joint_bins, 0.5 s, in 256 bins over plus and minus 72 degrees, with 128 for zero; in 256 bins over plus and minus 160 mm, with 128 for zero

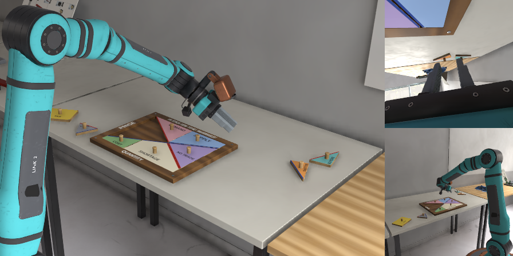R joints -20 9 111 -63 60 107, 767 80 87, 48 -64 -60, 80 60 0, 30. Base. Camera -124 -1105 776, 48 76 -43, 85 -53 1

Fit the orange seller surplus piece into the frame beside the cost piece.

146 131 125 124 111 118 71 128 128 128
